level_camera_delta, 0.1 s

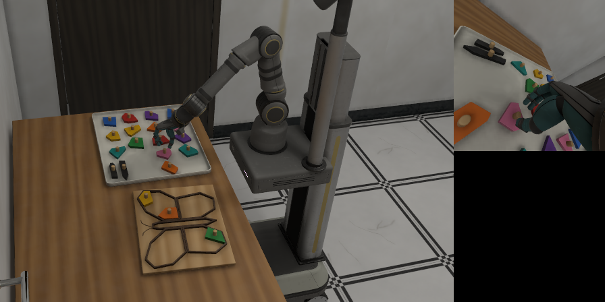R -141 1202 1682, 0 100 0, -90 0 44, 27, tips 12 20 105, 20 59 106, 5 59 106. Base. Camera 2053, 4 59 81, 100 -6 0

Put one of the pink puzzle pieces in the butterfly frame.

R500503499500500500501t500500500i500500500m500499500 B500500500
